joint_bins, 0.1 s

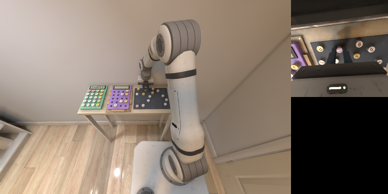R joints -19 31 107 0 42 18, 549 169 22, 1 0 -100, 2 -100 0, 20. Torso joints 404. Camera -1 153 628, 61 2 -79, 3 -100 0

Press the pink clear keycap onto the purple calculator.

128 128 128 128 128 128 20 128
